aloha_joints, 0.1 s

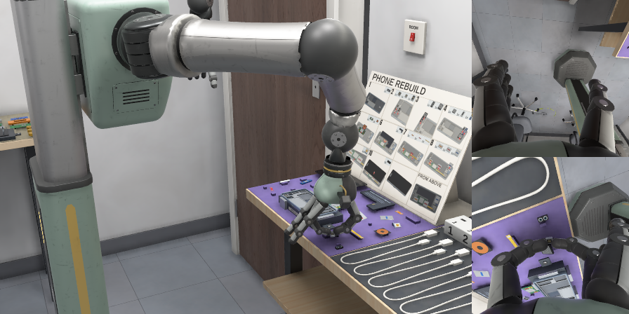R joints 98 59 -127 114 -62 -4 -23, 410 -328 18, -7 2 -100, -96 26 7, 5, tips 0 -13 129, 23 94 136, 0 9 131, -23 92 138. L joints 148 67 -136 132 -84 21 -122, 379 348 254, 0 0 -100, 0 -100 0, 126, tips 0 76 145, 23 -74 147, 0 -74 147, -23 -74 147. Torso joints 707. Base. Camera -225 -1324 632, 36 87 -34, 92 -40 -4
[2.587, 1.174, -2.375, 2.312, -1.464, 0.360, -2.133, 1.00, 0.000, 0.076, 0.145, 0.023, -0.074, 0.147, 0.000, -0.074, 0.147, -0.023, -0.074, 0.147, 1.711, 1.031, -2.212, 1.987, -1.090, -0.072, -0.410, 0.04, 0.000, -0.013, 0.129, 0.023, 0.094, 0.136, 0.000, 0.009, 0.131, -0.023, 0.092, 0.138, 0.707, 0.000, 0.000, 0.000]

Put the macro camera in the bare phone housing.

[2.587, 1.174, -2.374, 2.311, -1.464, 0.361, -2.134, 1.00, 0.000, 0.076, 0.145, 0.023, -0.074, 0.147, 0.000, -0.074, 0.147, -0.023, -0.074, 0.147, 1.713, 1.033, -2.200, 1.988, -1.104, -0.066, -0.409, 0.00, 0.000, -0.011, 0.128, 0.023, 0.092, 0.138, 0.000, 0.007, 0.129, -0.023, 0.096, 0.134, 0.706, 0.000, 0.000, 0.000]
